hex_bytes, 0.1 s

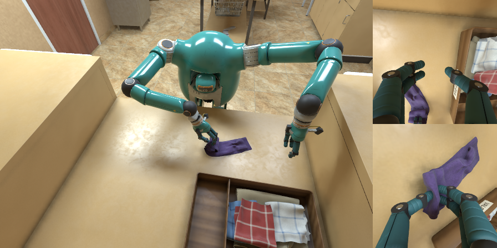R 87 831 571, 44 88 -18, 82 -48 -33, 5, tips 0 -11 143, 12 11 146, -12 11 146. L 404 716 441, 4 99 -14, -22 -13 -97, 39, tips 0 29 146, 12 -28 147, -12 -28 147. Base. Camera 878, -4 77 64, 100 5 0

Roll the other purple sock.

8058267F589B8147C4FFF800800800800800800800800800800800800800800800AF9800800800800800800800800800800800800
